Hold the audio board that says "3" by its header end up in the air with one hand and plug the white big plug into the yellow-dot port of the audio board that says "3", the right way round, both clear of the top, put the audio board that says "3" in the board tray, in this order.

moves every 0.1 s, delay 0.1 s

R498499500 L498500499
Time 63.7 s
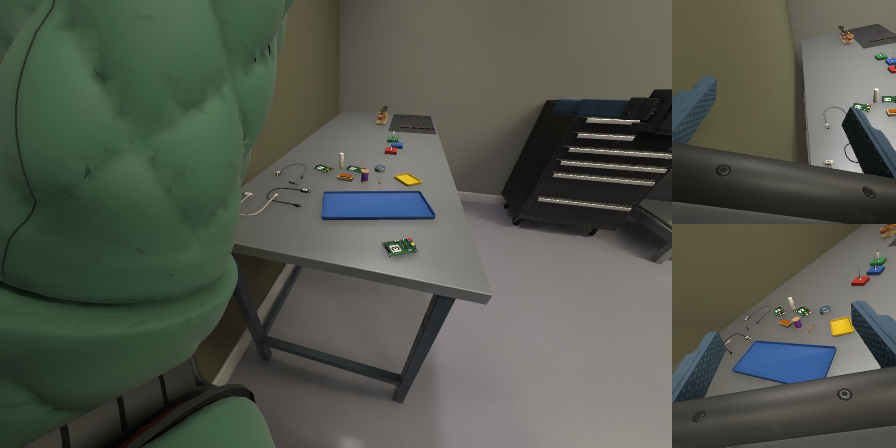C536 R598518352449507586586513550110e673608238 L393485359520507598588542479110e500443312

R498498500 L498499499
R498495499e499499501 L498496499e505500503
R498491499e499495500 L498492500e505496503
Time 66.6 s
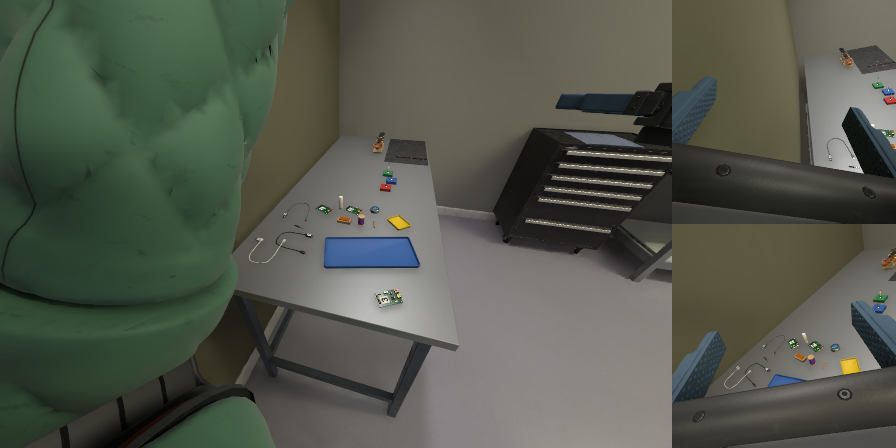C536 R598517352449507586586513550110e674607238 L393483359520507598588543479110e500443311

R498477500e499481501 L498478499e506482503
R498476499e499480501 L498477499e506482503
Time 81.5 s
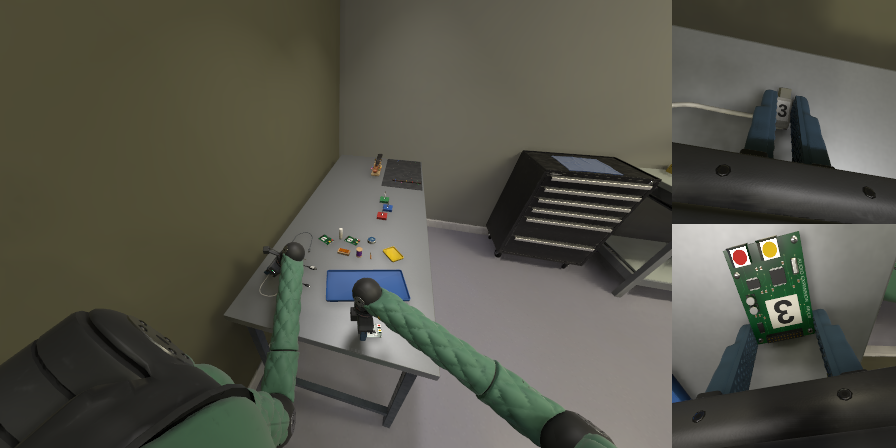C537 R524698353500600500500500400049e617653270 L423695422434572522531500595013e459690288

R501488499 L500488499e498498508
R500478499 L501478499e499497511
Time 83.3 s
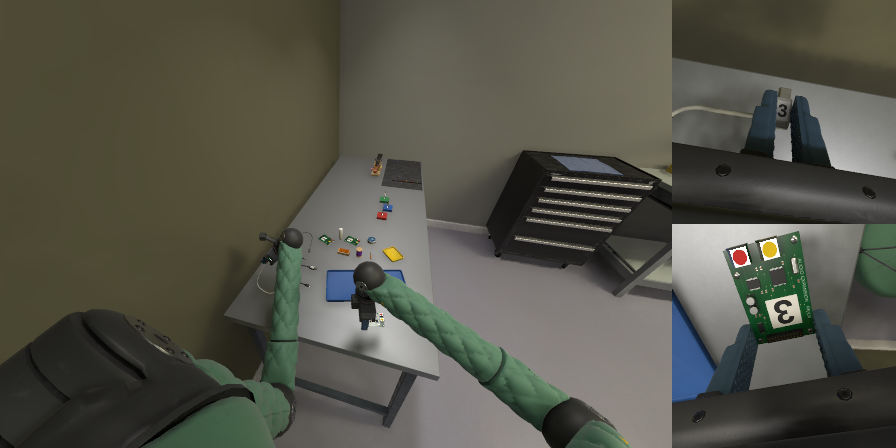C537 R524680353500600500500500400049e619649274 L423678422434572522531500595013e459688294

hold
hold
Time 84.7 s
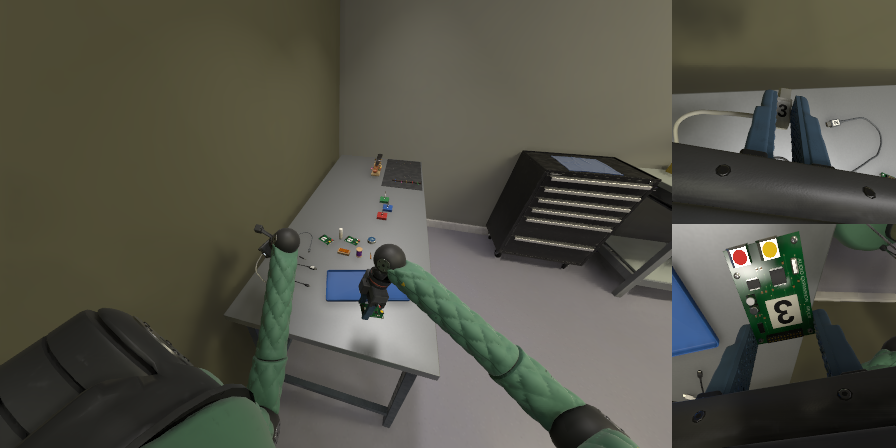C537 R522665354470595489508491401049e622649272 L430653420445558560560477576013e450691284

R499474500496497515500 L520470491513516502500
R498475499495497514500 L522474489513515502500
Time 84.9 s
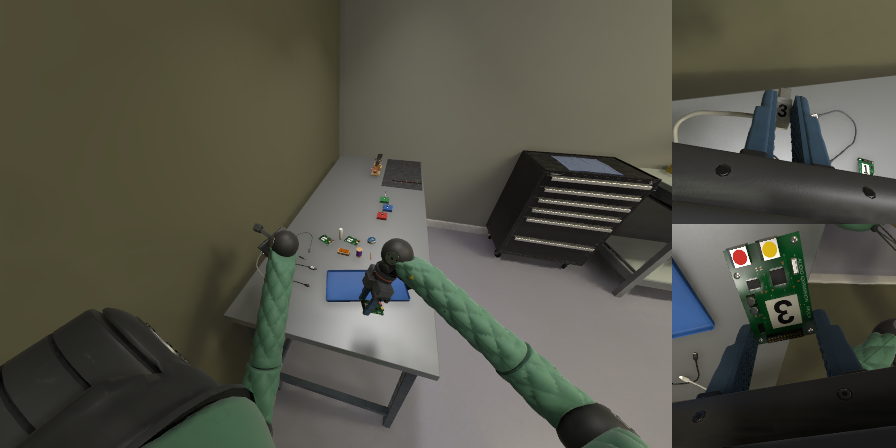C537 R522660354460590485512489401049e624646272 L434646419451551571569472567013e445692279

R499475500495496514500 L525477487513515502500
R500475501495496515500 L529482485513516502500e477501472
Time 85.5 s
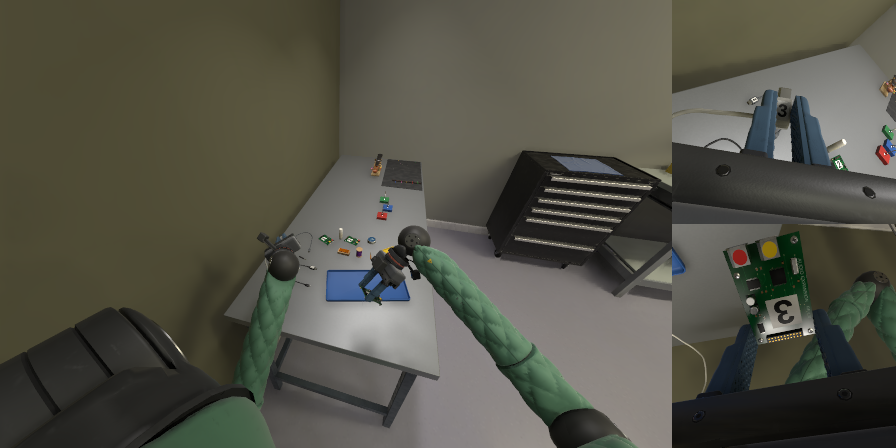C537 R522645356436572473523485404049e622649272 L452636410478526594587461531013e432692261

R502475502495497515500 L537495478514516502500e480496469
R502474503496497514500 L538496477513516502500e480495472
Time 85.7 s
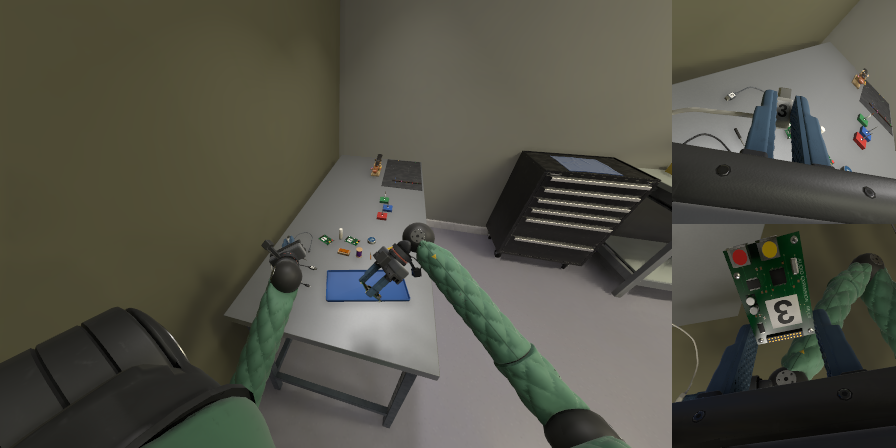C536 R522640357429563469527484405049e620650272 L459635406488516598590460518013e428691253

R502475503496497514500 L538495478513516502500e479493477
R503475503495497514500 L537495477513516502500e468490485
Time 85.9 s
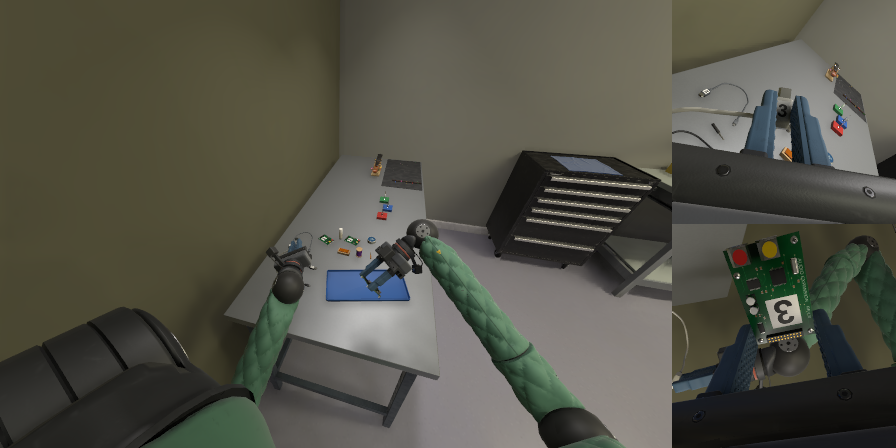C536 R522635358424555466530484406049e618651273 L467635402498508600592460504013e424690247

R503475503495496515500e496497506 L537495476513516502500e467490489
R503475504496496515500e503491508 L538495476513516502500e477492490
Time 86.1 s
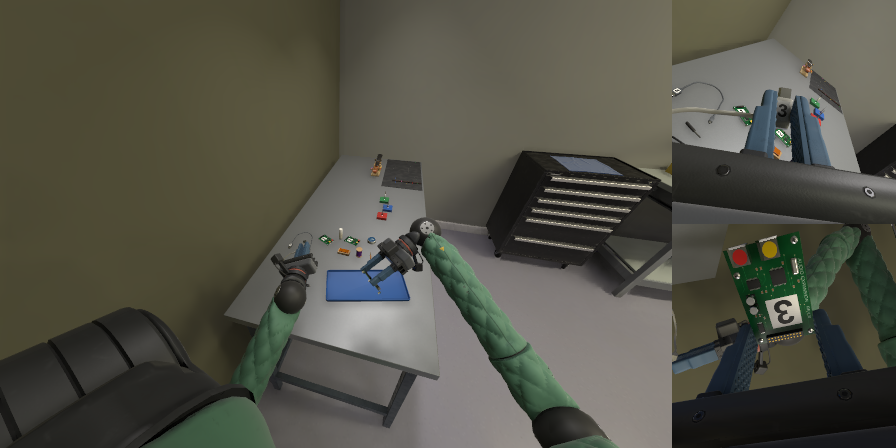C536 R523630359420545462535484408049e616652273 L475634397510498599592462490013e418688242

R504475504496497514500e500494508 L538495477513515502500e488495491
R505475504495497514500 L538495476513515502500e486495495
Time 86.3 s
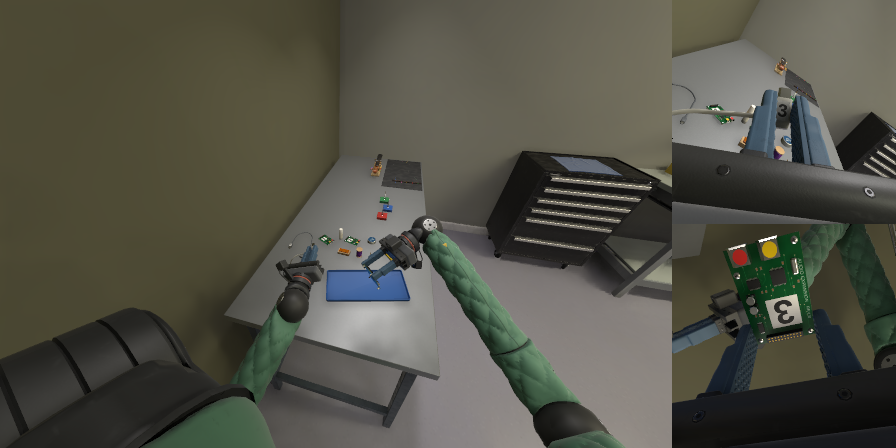C536 R524625360416536458539485409049e617650275 L483633392521490597591464477013e413686239

R505475505495497514500 L538495475513516502500e488496498
R504475506495497514500 L537496475513516502500e496498497
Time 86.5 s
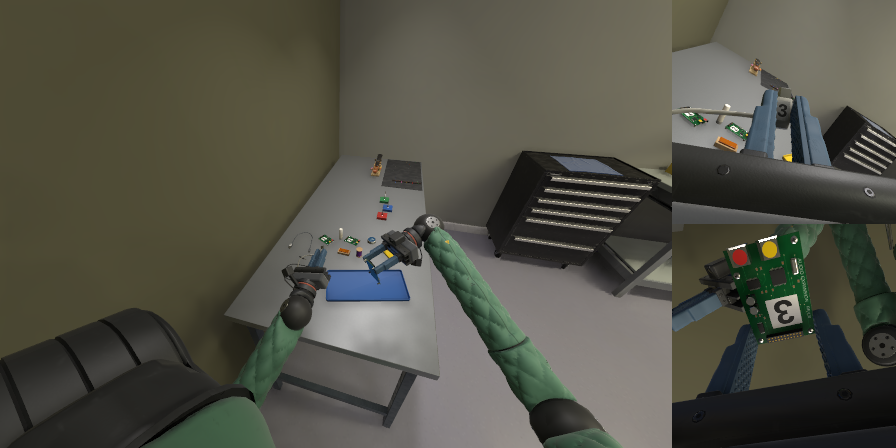C536 R525620361414525455542486410049e615651276 L491632387531481593588468464013e410685236

R505476505495497515500 L536496475513516502500
R505475505496497515500 L537496475513515502500
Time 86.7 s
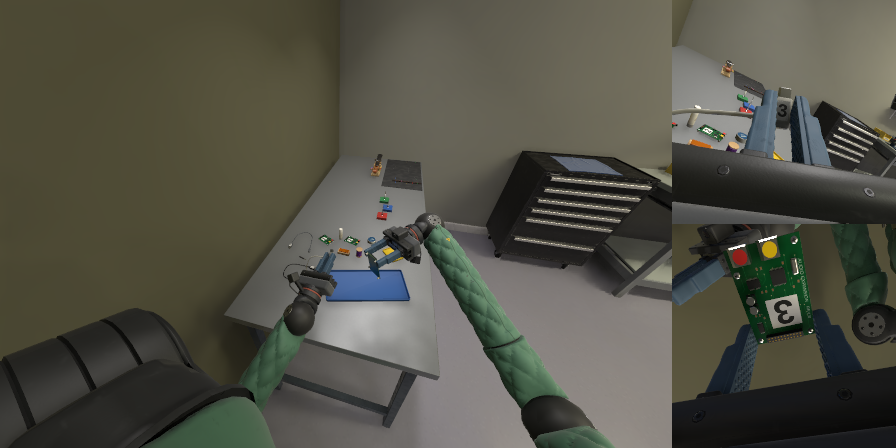C536 R526615363413515453546487412049e613651277 L499631382542473587583473452013e410684234

R507476506496497514500 L537496475513515502500
R507475507495496514500 L538496473514516502500
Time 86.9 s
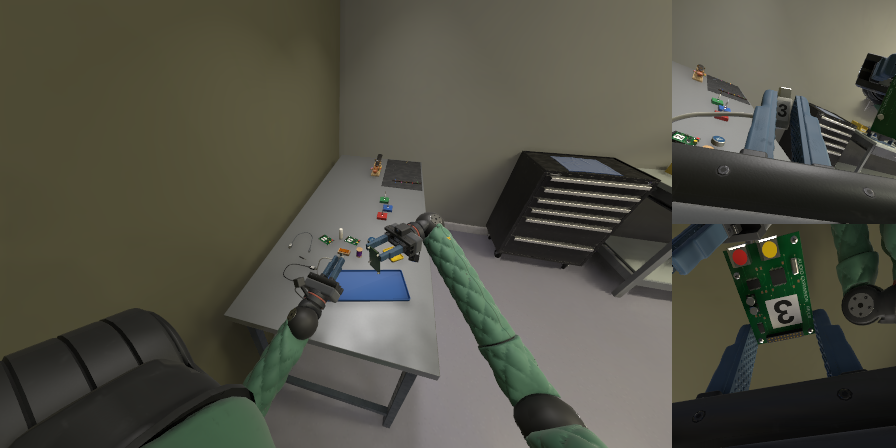C536 R527610364413504451549490413049e610652278 L506631377551466579578479441013e411684233

R507475507495497515500 L536496473514516503500
R507476507495497515500e478503509 L536494474513515503500
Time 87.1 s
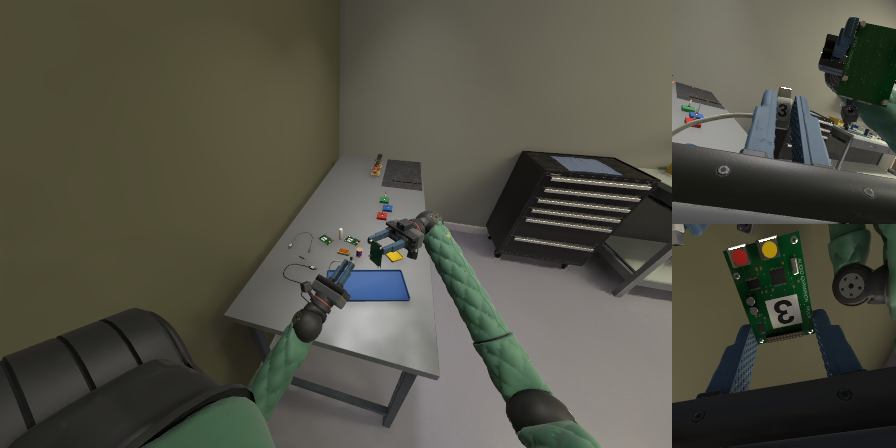C536 R528605366415494448552491415049e606652280 L514630372560460569571487431013e413685232

R506477507496497514500e479502509 L534489478512514502500
R505481505497497511500e483501509 L526480487509510501500
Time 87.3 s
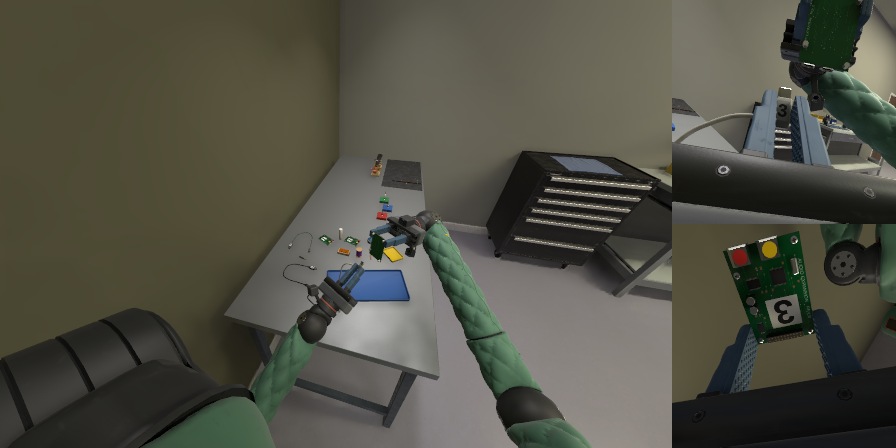C536 R530601368417483447554494416049e602654281 L521629366567455559563494423013e413685234

R504486503498498508500 L517474496505506501500
R503492500 L509476500
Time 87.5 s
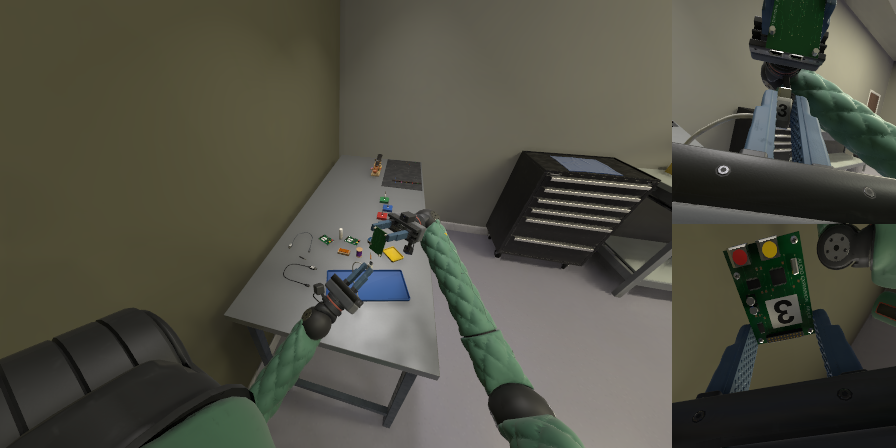C536 R531597369419476446556497417049e599654283 L526624364571452552558499419013e412686239

L505482500
R501498497 L502490499
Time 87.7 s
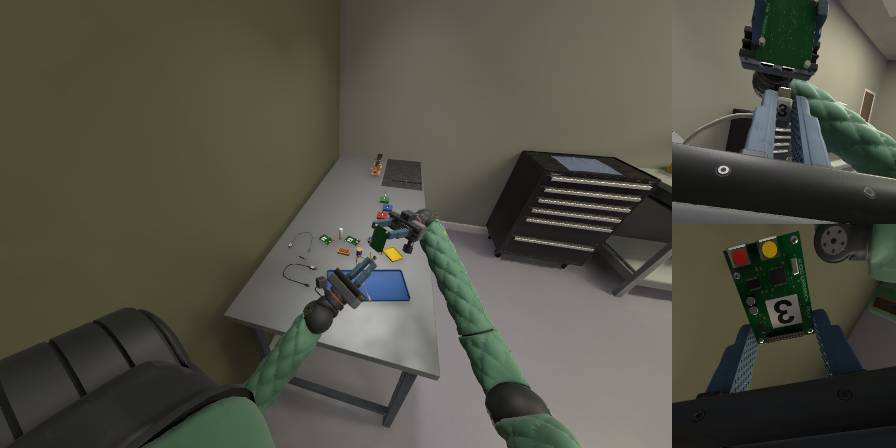C537 R531596370420474446557498418049e598654283 L528620364572452550557500418013e409686246

hold
hold
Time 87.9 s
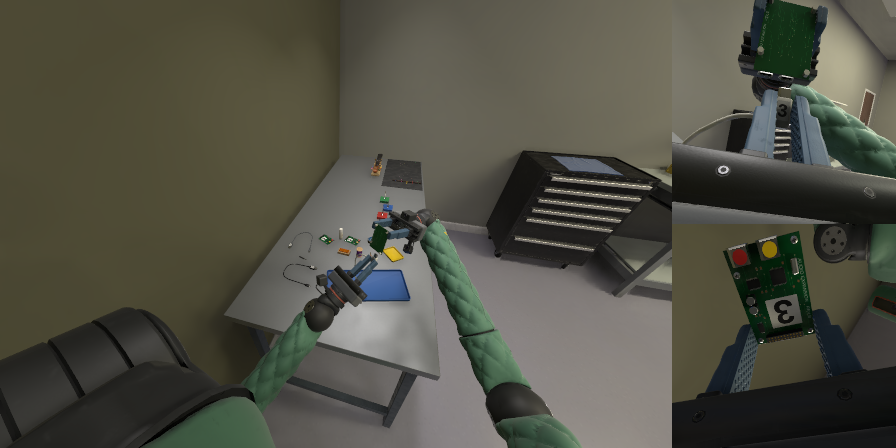C537 R531596369420474446557498418049e598654283 L528618365572452550557500418013e408686249

hold
hold
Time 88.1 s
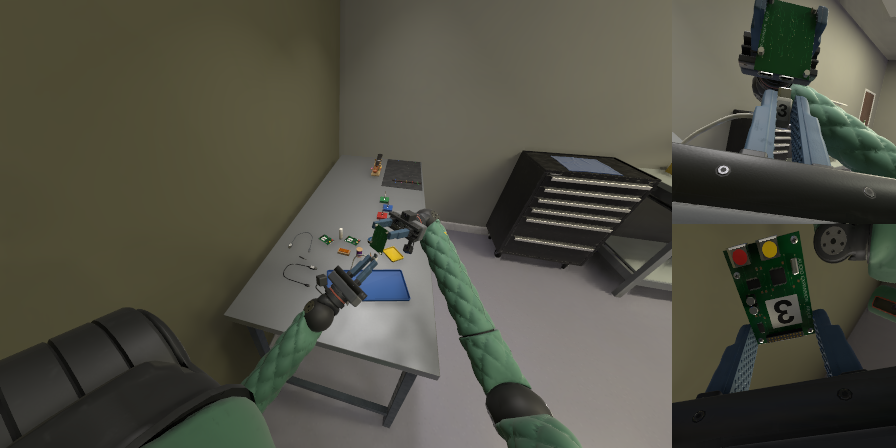C536 R531596369420474446557498418049e598654283 L528618365572452550557500418013e408686249

hold
L501499499
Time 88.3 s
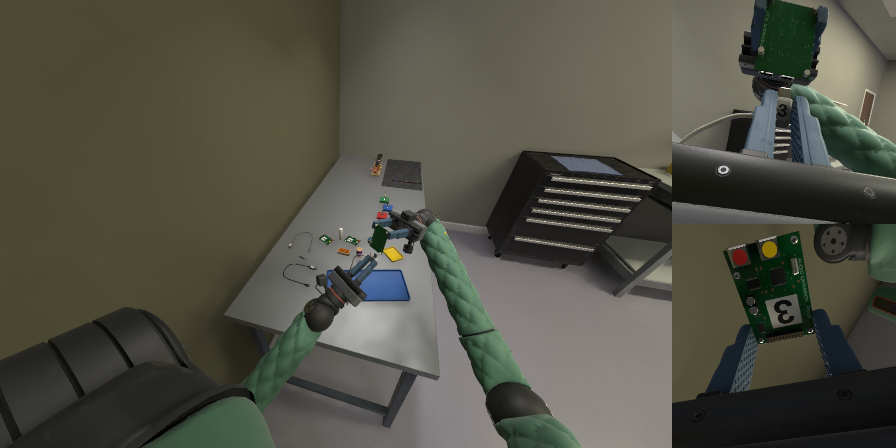C536 R531596370420474446557498418049e598654283 L528618365572452550557500418013e408686249

L501499499
hold
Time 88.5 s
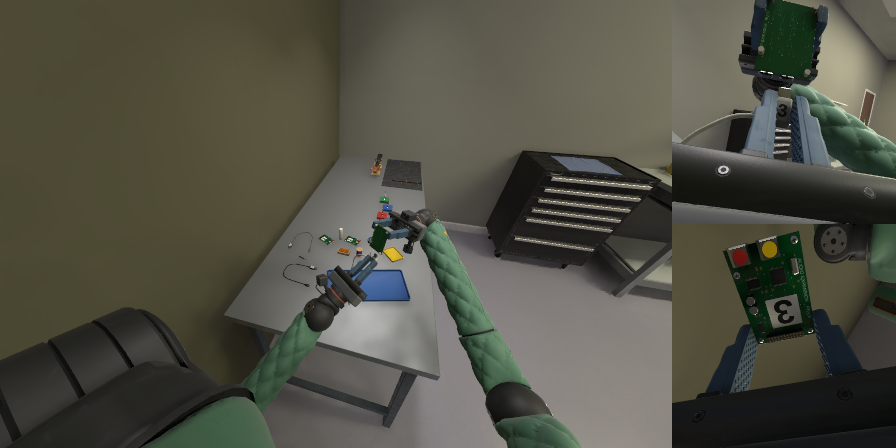C537 R531596370420474446557498418049e598654283 L528619365572452550557500418013e408686249

hold
hold
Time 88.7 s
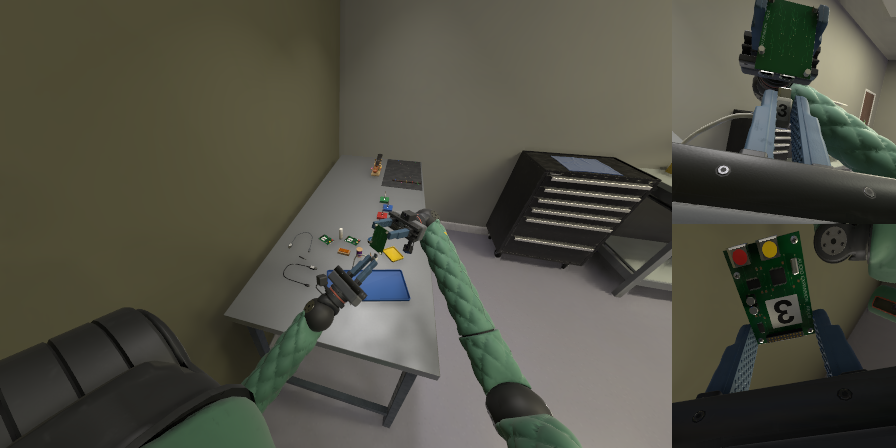C537 R531596369420474446557498418049e598654283 L528619365572452550557500418013e408686249

hold
hold
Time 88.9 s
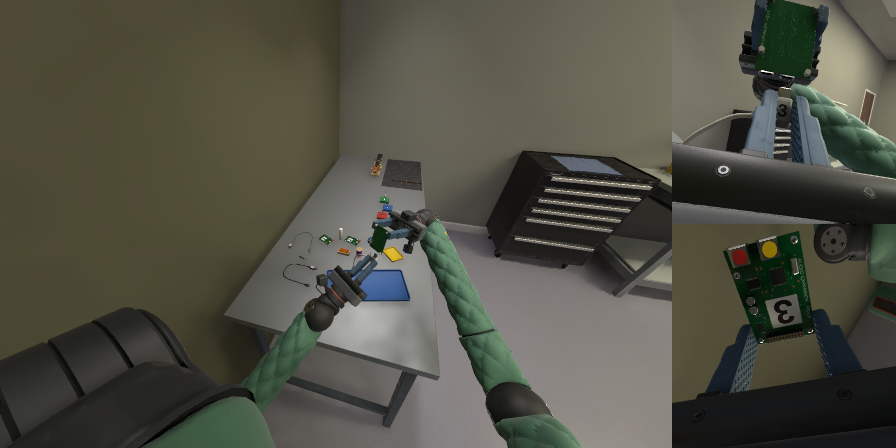C537 R531596370420474446557498418049e598654283 L528619365572452550557500418013e408686249

hold
hold
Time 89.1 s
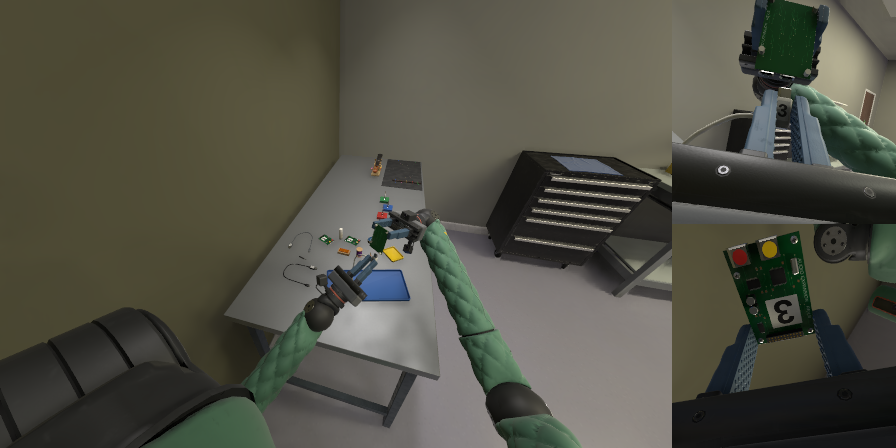C537 R531596370420474446557498418049e598654283 L528619365572452550557500418013e408686249

hold
hold
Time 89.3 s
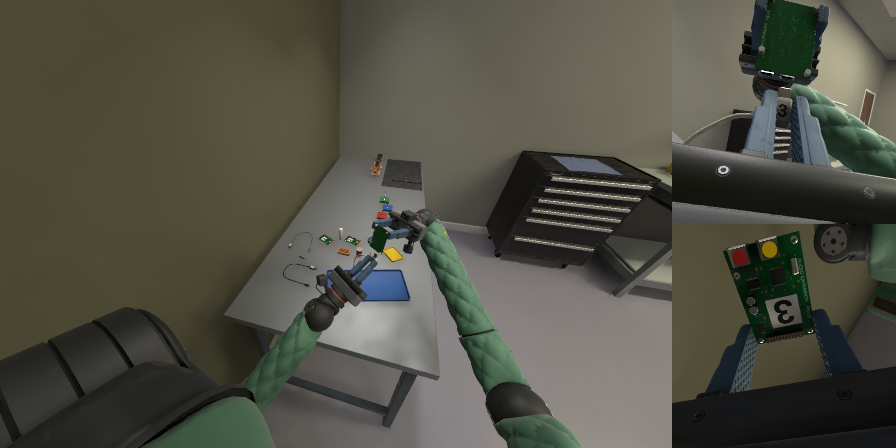C537 R531596370420474446557498418049e598654283 L528619365572452550557500418013e408686249

hold
hold
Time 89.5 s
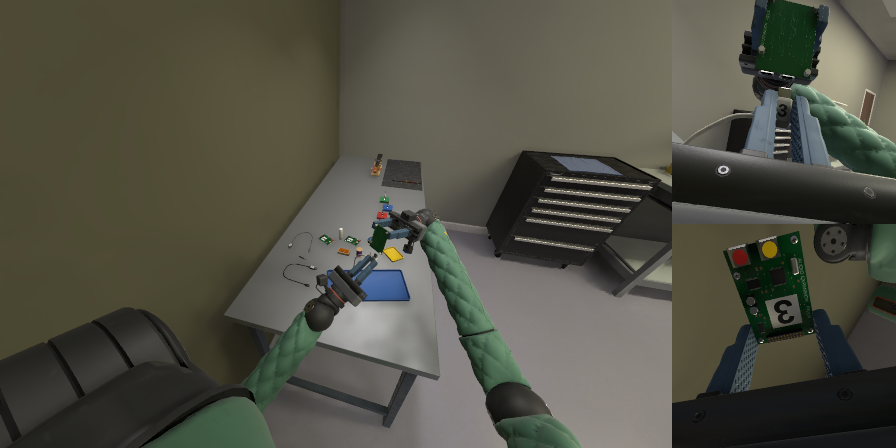C537 R531596370420474446557498418049e598654283 L528619365572452550557500418013e408686249

L501496499501501500500
L502494500502501500500
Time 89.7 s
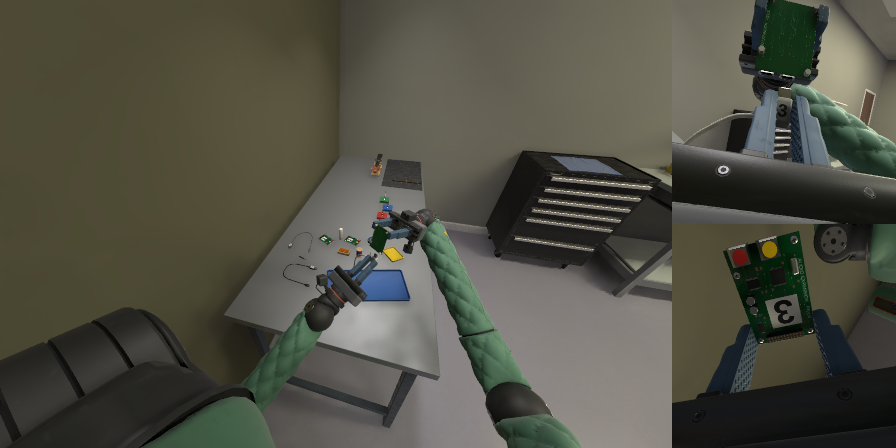C537 R531596370420474446557498418049e598654283 L528619365572452550557500418013e408686249

L502494500
L502495500
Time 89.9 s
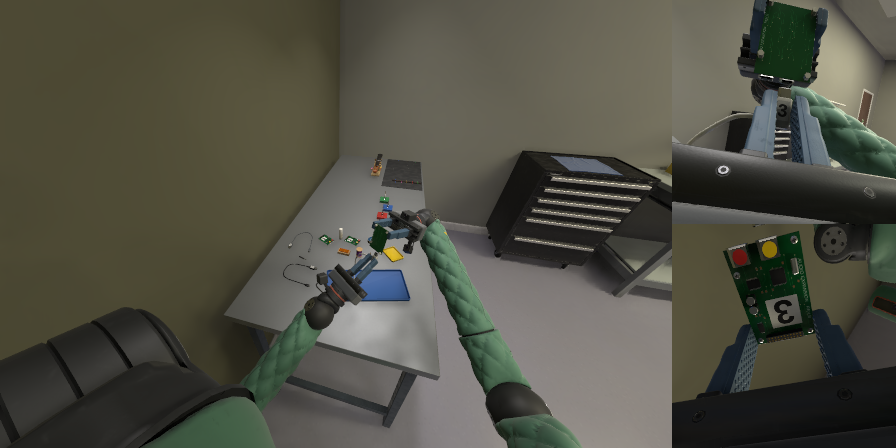C537 R531596370420474446557498418049e598654283 L528617365572451549557501418013e408686251

hold
L501498498
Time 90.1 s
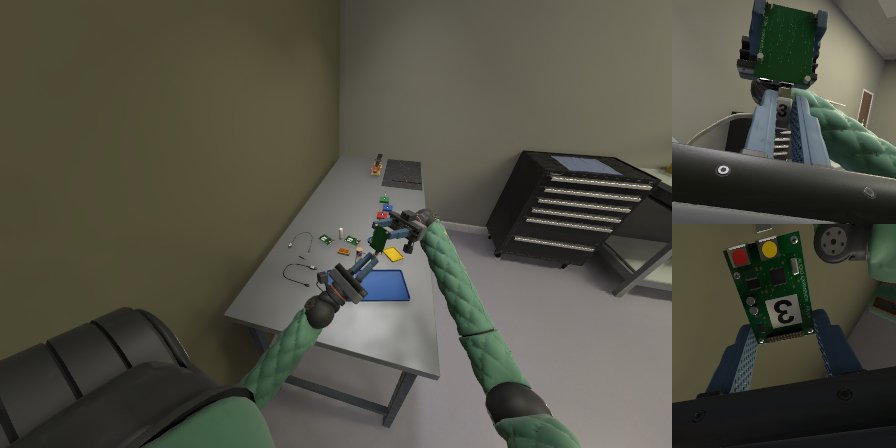C537 R531596369420474446557498418049e598654283 L529617366572451549557501418013e408686252

hold
L500498498501500499500
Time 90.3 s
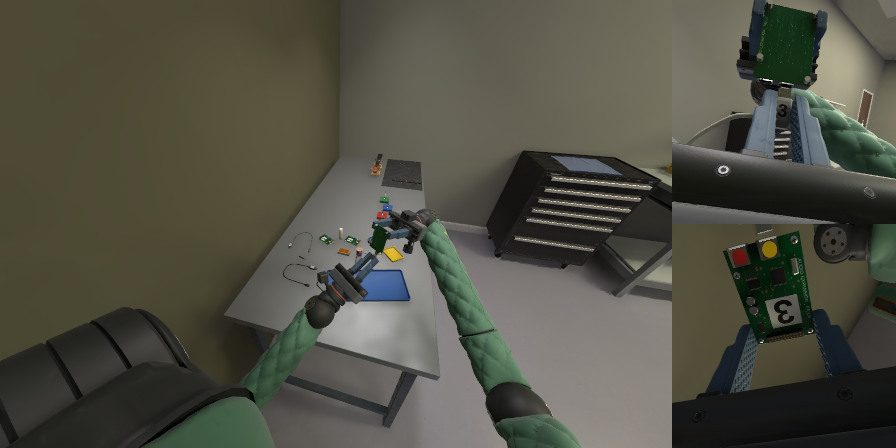C537 R531596369420474446557498418049e598654283 L529617366572451549557501418013e408686252

hold
hold
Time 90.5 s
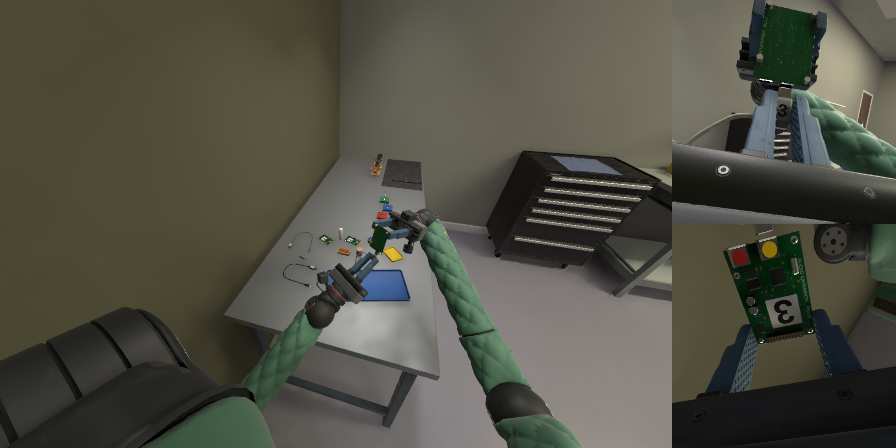C537 R531596369420474446557498418049e598654283 L529617366572451549557501418013e409686251

hold
hold
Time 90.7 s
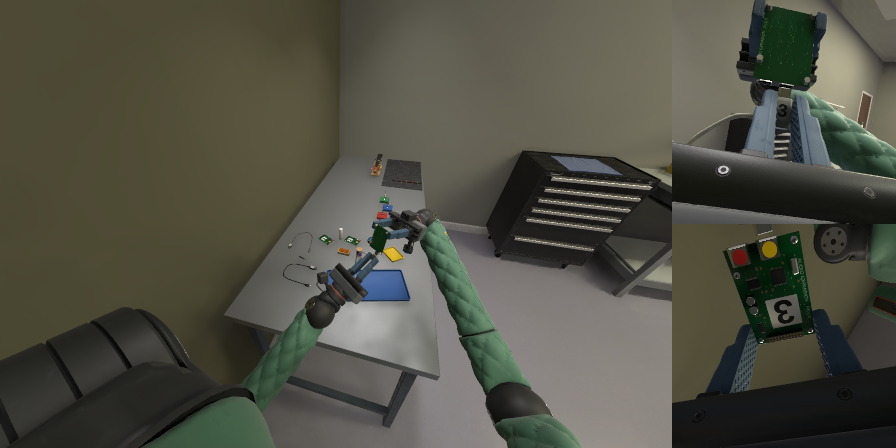C537 R531596369420474446557498418049e598654283 L529617366572450549557501418013e409687251

hold
L501499498
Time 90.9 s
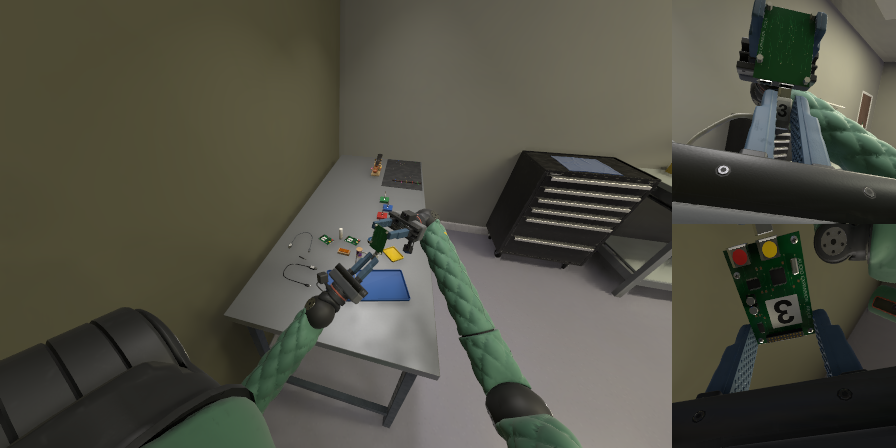C537 R531596369420474446557498418049e598654283 L529617366572450549557501418013e409687251

hold
hold
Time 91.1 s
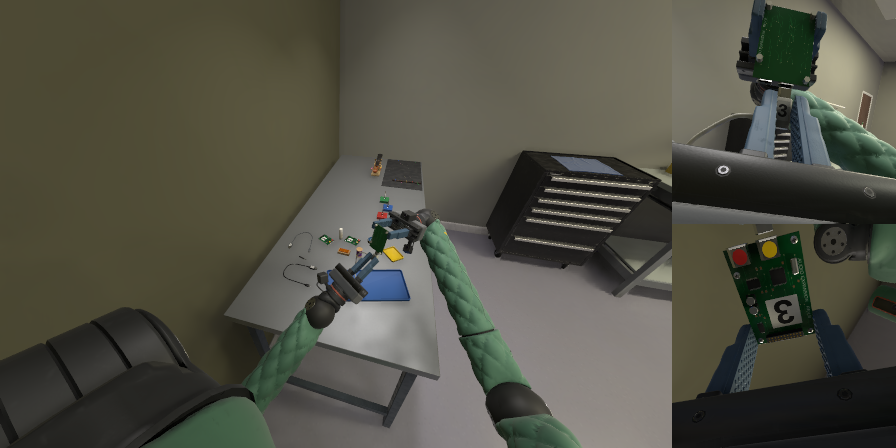C537 R531596369420474446557498418049e598654283 L529617366572450549557501418013e409687251

hold
hold
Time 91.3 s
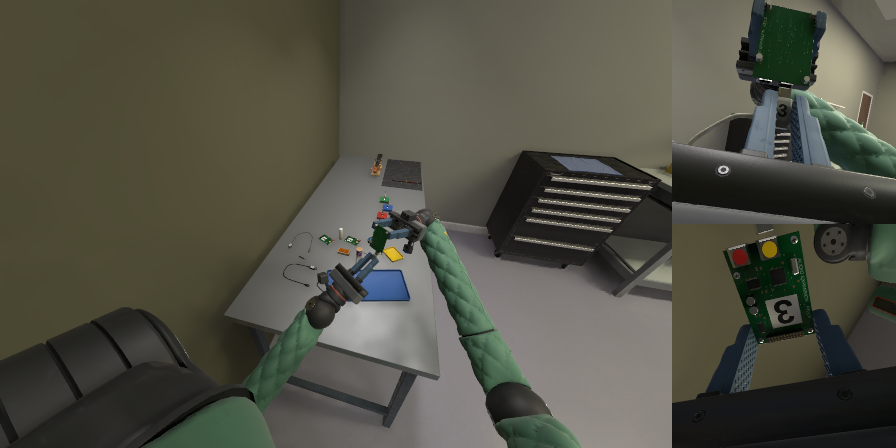C537 R531596369420474446557498418049e598654283 L529617366572450549557501418013e409687251

hold
L500498499
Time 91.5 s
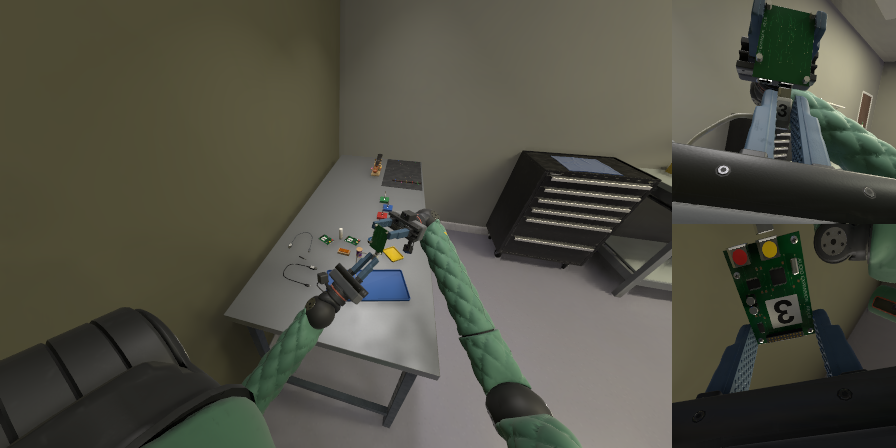C537 R531596369420474446557498418049e598654283 L529617366572450549557501418013e409687251

L501497499500499501500
L501496499
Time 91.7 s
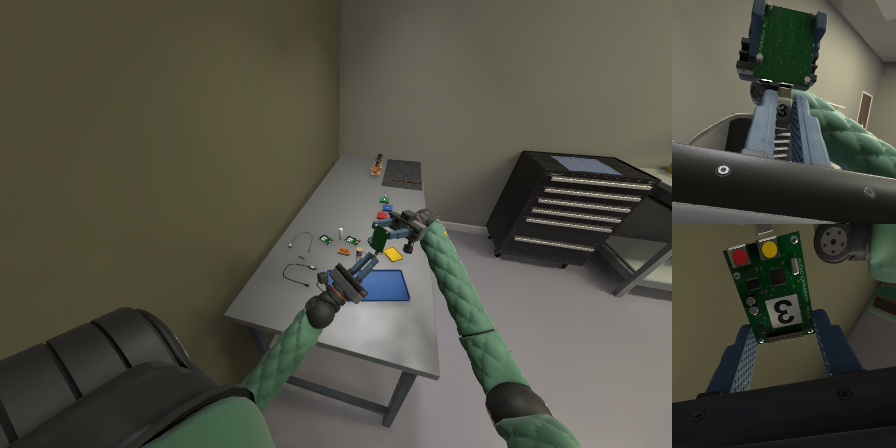C537 R531596369420474446557498418049e598654283 L529617366572451549557501418013e409687251

L501496498
L501496498
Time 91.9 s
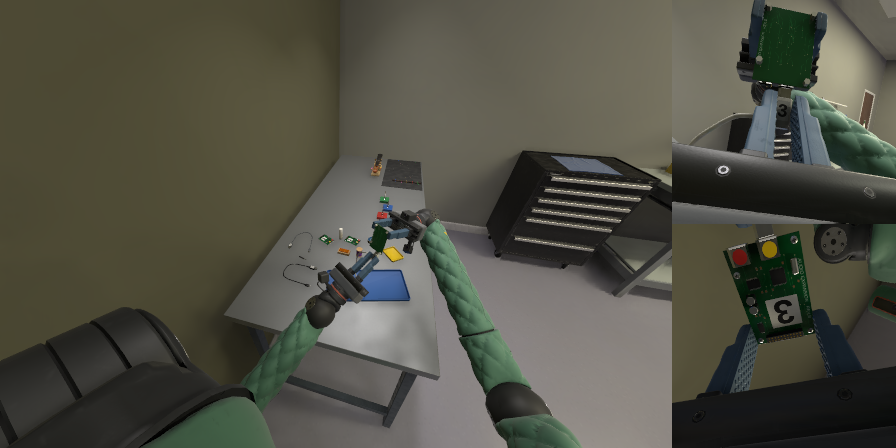C537 R531596369420474446557498418049e598654283 L529616366572451549557502418013e408686252

L501495499
L501494499
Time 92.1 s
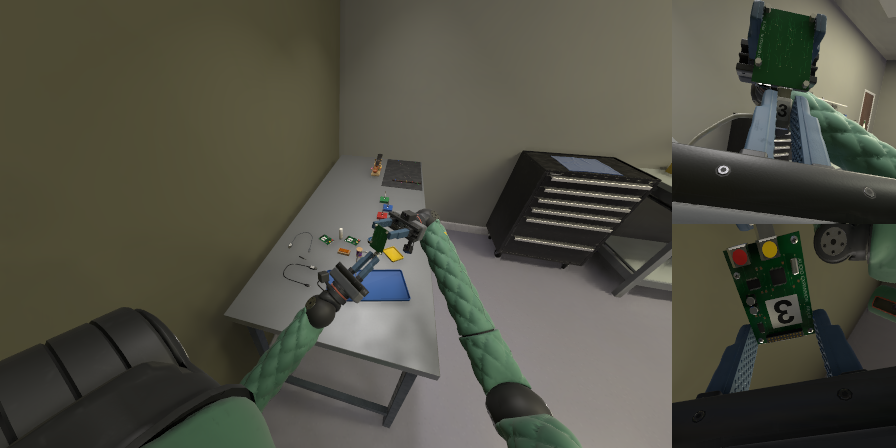C537 R531596369420474446557497418049e598654283 L529616366572451550557502418013e408686252

L502493499
L502491499
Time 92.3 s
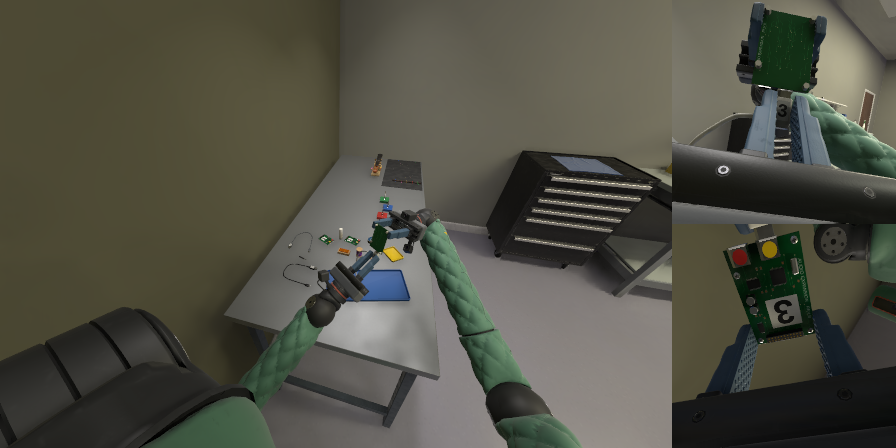C537 R531596370420474446557498418049e598654283 L529615366572451550557502418013e407686254

L502490500
R499501498500500500500 L502490500
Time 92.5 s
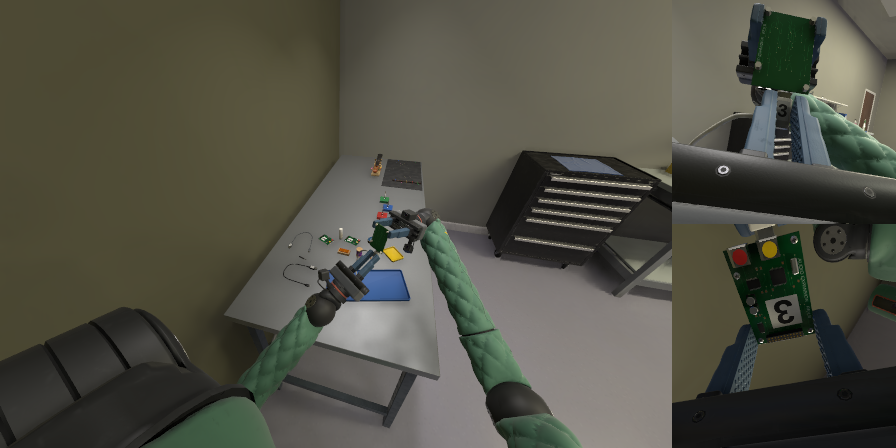C537 R532595370420473446557498418049e598654283 L529614366572452550557501418013e406686255

L503490500
L503490499
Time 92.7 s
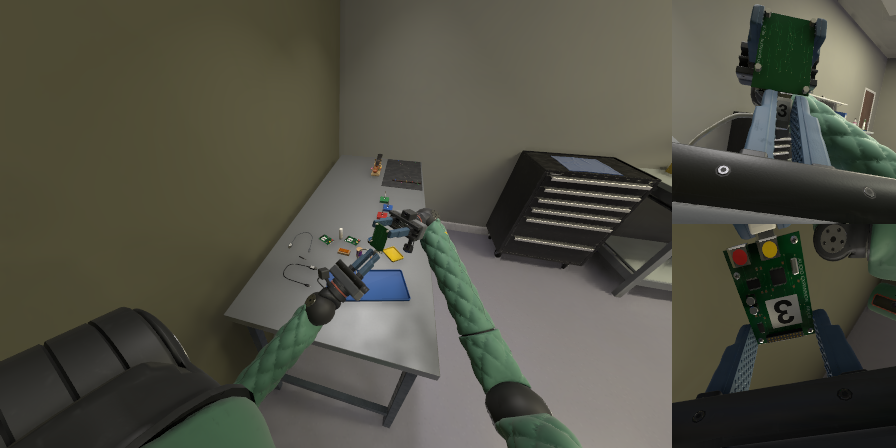C537 R532595370420473446557498418049e598654283 L529613366572452550557501418013e405685257

L503491499
hold
